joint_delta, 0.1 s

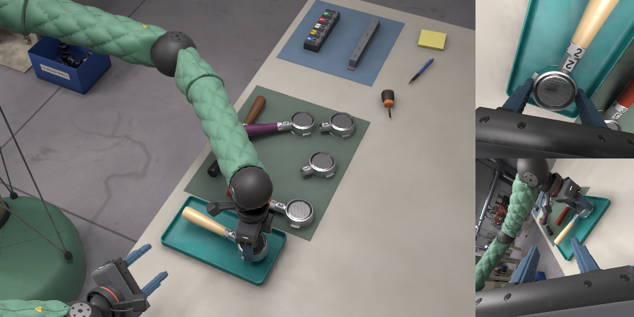R joints 103 40 -116 83 0 48 130, 907 -93 197, 0 94 -34, 71 -24 -67, 54. L joints 77 23 -73 64 74 -95 55, 999 133 43, 0 0 -100, -28 96 0, 69. Torso joints 629. Camera 1434 -529 1291, -37 53 -77, 84 54 -3

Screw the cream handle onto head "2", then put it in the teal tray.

R500500500501500500500500 L493498500496496505498490
